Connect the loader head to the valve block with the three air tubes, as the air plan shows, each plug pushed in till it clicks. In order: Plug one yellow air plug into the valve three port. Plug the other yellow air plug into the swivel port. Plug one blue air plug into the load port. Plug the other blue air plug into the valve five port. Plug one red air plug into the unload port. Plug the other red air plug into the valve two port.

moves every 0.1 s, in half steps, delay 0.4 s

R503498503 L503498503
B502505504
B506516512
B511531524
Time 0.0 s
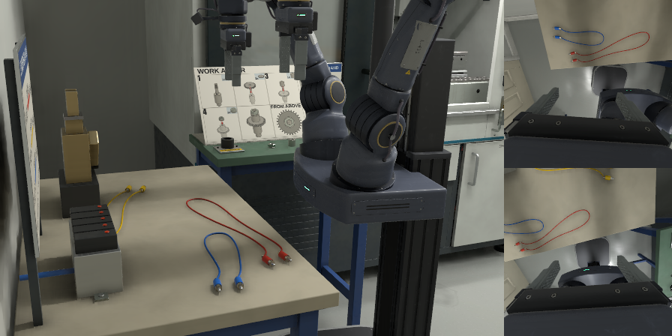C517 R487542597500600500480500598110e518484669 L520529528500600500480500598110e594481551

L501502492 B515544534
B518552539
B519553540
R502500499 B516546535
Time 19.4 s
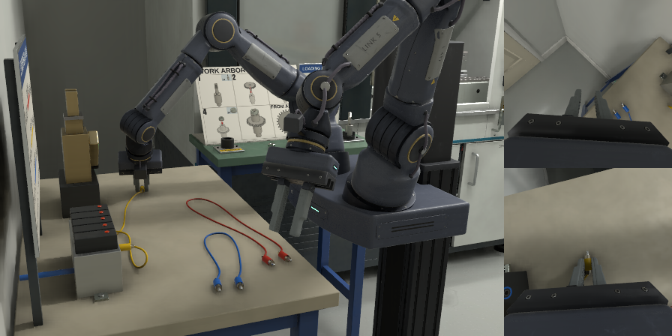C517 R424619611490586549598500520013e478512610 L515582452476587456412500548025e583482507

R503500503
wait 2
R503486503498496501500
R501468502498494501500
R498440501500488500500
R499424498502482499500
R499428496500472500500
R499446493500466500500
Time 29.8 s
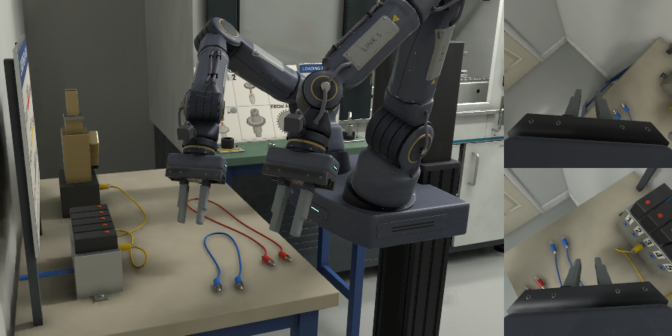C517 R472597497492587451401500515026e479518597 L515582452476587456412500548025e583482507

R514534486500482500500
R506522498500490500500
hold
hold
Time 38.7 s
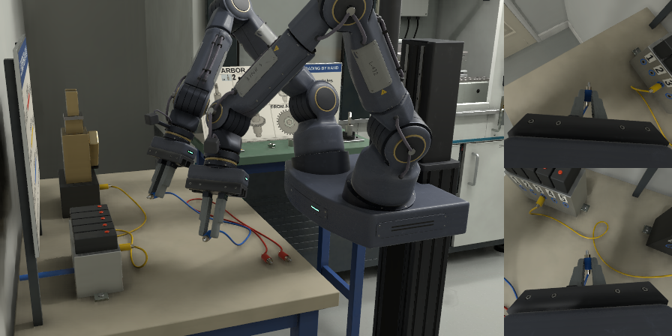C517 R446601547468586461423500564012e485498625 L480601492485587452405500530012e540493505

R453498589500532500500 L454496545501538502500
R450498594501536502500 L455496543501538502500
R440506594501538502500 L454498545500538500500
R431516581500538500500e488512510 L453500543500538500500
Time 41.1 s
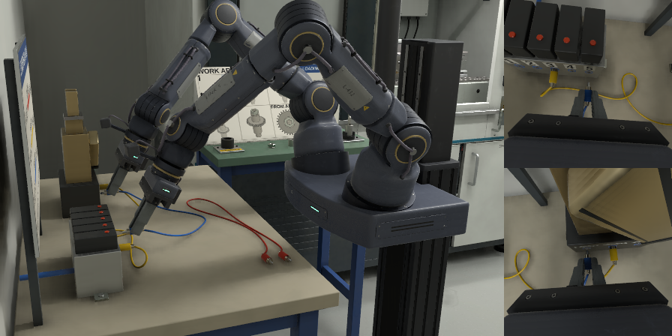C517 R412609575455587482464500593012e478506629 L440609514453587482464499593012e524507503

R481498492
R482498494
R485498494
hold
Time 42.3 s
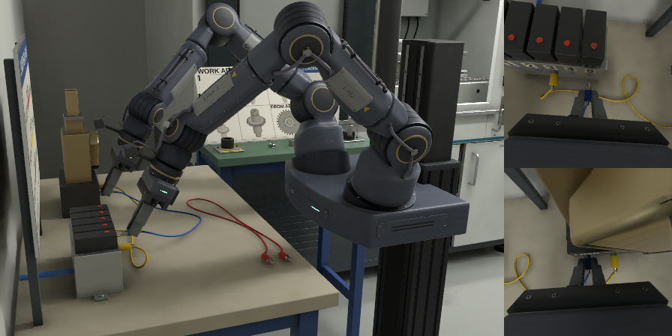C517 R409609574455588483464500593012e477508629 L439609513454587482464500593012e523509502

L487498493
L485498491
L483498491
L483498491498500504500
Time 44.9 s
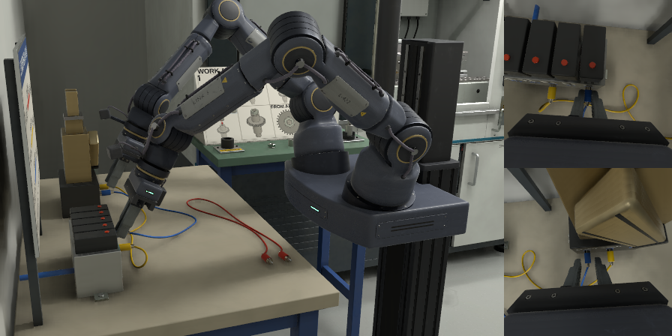C517 R412604576455587482463500593025e480503631 L433609511455587482464500593012e521512501

R567494500500460500500
R567496500500460500500
R568496499500460500500
R568496499500460500500
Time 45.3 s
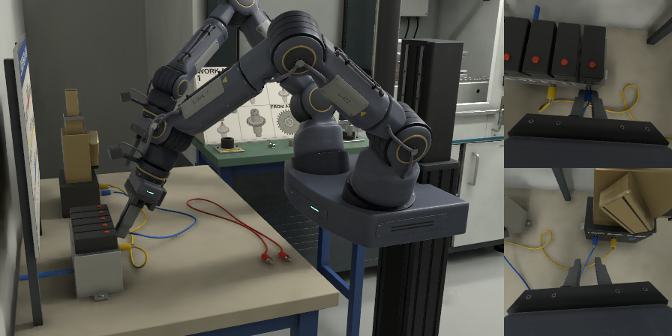C517 R426593577459587473445500583025e489495641 L433609511454587482464500593012e521512501

R568494499500460500500
R568494499500460500500
R570494501500460500500
R571496502499460498500e505516545
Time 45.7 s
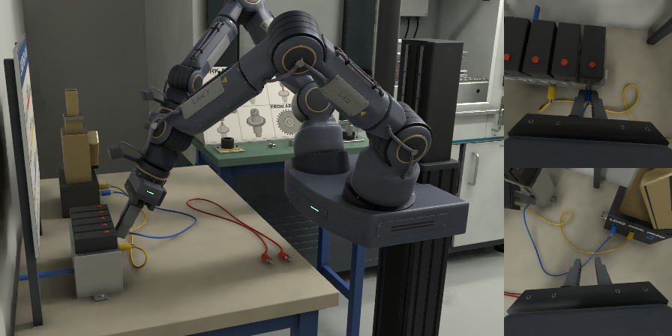C517 R440592577468587463424499565025e494494650 L433609511454587482464500593012e521512501

R571496502499460498500e502518544
R570496501497460500500
R570494501498460501500
R571496502500460500500
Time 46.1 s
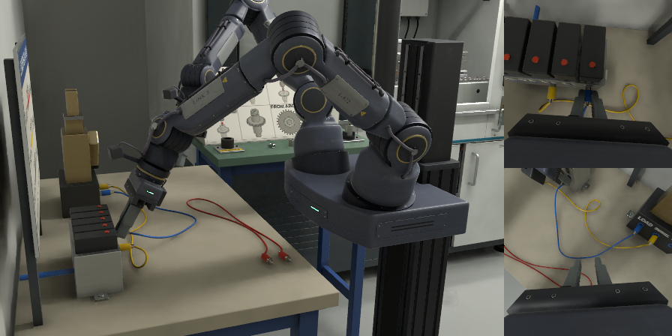C517 R452591577478587456410499544025e497494658 L433609511454587482464500593012e521512501

R564496503500464500500
R558496502499466498500
R545496502499474498500
R532496502500482500500
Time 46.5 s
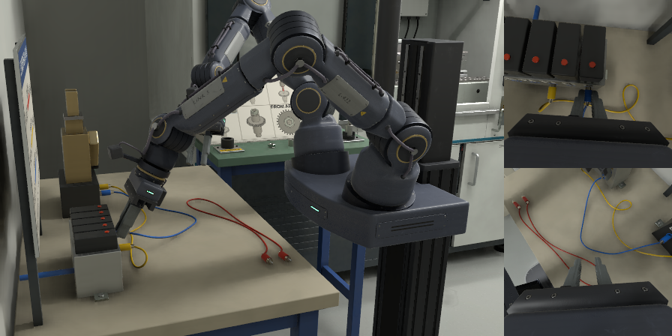C517 R467590578492587451401499514025e499497667 L433609511454587482463500593012e521512501

R518498501
hold
hold
L503498500500500500500
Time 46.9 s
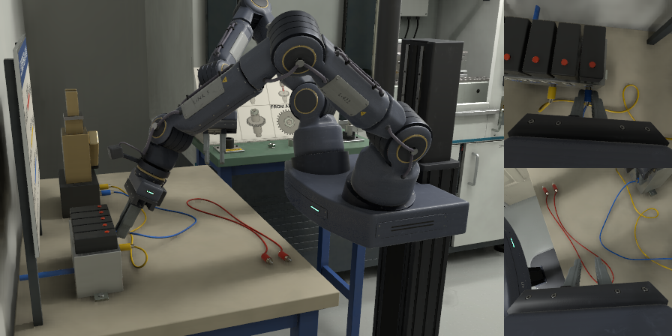C517 R478590578503587450400499493025e499499671 L433609511454587482463500593012e521512501

hold
hold
hold
L503498500500500500515
L503498500500500500513
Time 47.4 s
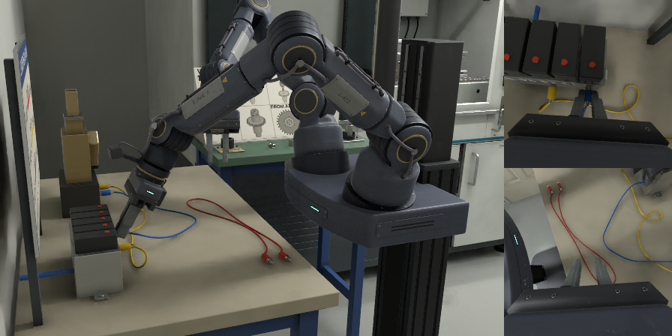C517 R479590578504587450400499490025e499499671 L433609511455587482463500593012e521512501

hold
hold
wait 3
L505488503
L515472509501502502500
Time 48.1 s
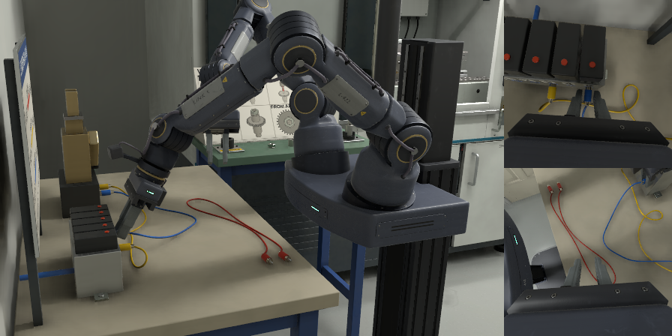C517 R479590578504587450400499490025e499499671 L434609511455587482463500593025e520512501

L527450512501500502500
L540434509
L561430500500492500500
L585442481500484500500
R507500492500498500500 L599462464500478500500
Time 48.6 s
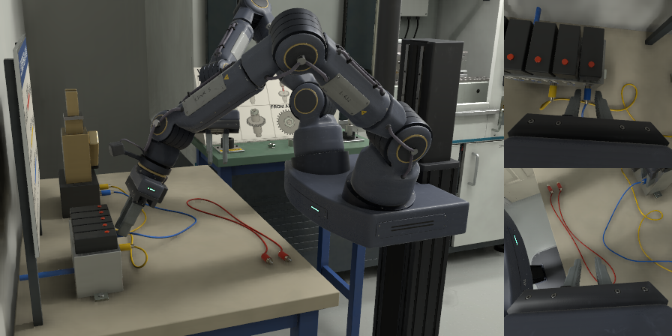C517 R479590578504587450400499490025e499499671 L435607512454587482464500593025e522510501

R512500477500496500500 L607476455500474500500
R521504453500494500500 L608486452499474498500
R529506431500492500500 L608488449499474498500e576466496
R536508414500490500500 L608488449500472500500
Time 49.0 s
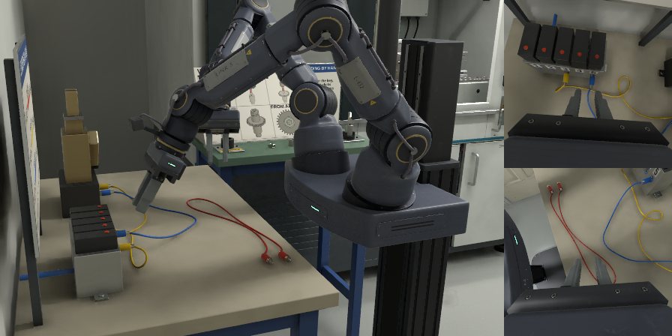C517 R479590578504587450400499490025e499500671 L446594511455587480459500591025e534499501

R542508402500488500500 L609488451500472500500
R544508395500486500500 L611488452502472499500
R543508397500486500500 L608488452502472499500
R546508397500486503500 L609486451499472498500
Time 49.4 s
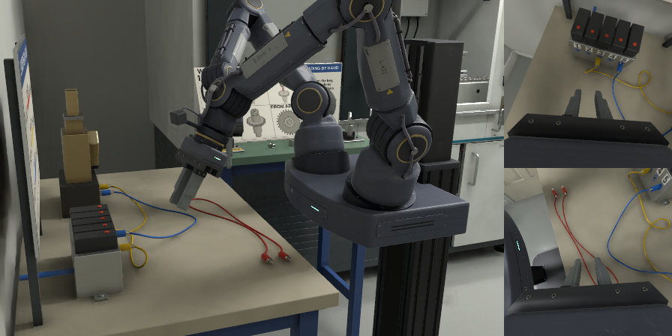C517 R482591572506587450401500487025e493500664 L465591504458587473445500584025e550490502

R546508397500488503500e473520393 L609486454499472498500
R547508396498488501500e476526394 L611486452499472498500
R544510398499488498500e483530396 L608488452500474500500
R542514399500486500500e491532397 L606486453500474500500
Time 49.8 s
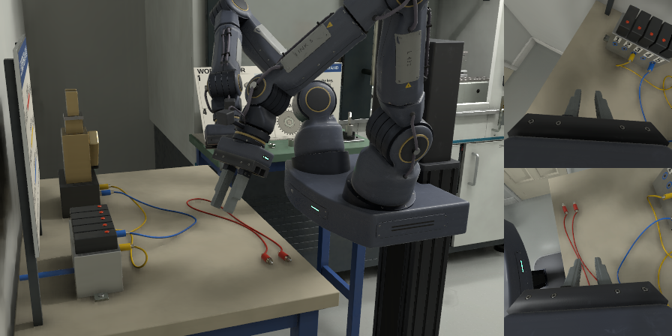C517 R491593549512587452403500477025e483502644 L490588492465587465428499570025e568484503

R542520399500486500500 L609486454500472500500
R538532410498486501500 L604486457499474498500
R531544427498488501500 L594488463499476498500
R521544453498490501500 L573490472499482498500
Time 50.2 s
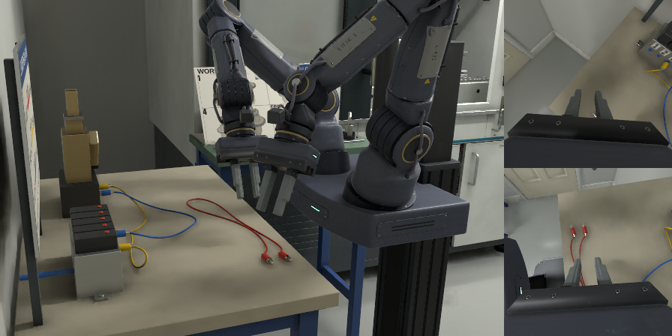C517 R500595530515587453405500469025e478506622 L509585484472587459418500557025e586481509

R510538477 L552492479500486500500
R503524495497498500500 L530496489500492500500
hold
R500500503500500500500
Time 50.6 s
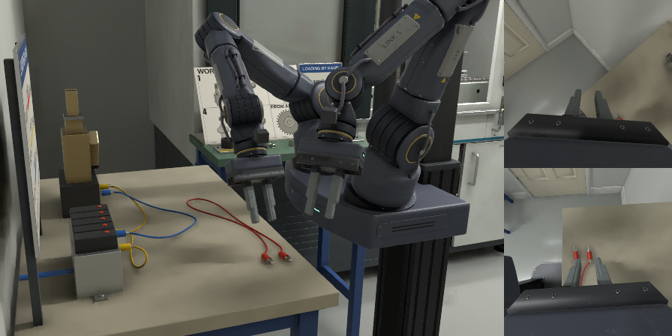C517 R508602508520587455409500459025e478515602 L533583474480587454408499539025e601481519

hold
hold
hold
hold
